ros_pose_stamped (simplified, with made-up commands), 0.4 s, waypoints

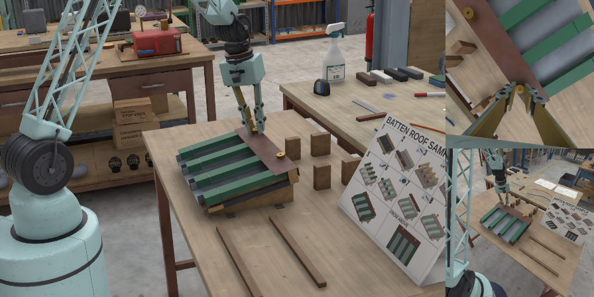R 719 -274 139, 12 -13 -98, -4 99 -13, 23. Base. Camera -902 -1069 816, 80 46 -38, 47 -88 -6
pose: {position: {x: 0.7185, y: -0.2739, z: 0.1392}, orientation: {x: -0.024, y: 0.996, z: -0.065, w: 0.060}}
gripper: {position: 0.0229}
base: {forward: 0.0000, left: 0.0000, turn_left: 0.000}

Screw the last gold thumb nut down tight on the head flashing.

pose: {position: {x: 0.7176, y: -0.2738, z: 0.1400}, orientation: {x: 0.007, y: 0.996, z: -0.062, w: 0.063}}
gripper: {position: 0.0382}
base: {forward: -0.0003, left: -0.0003, turn_left: 0.000}
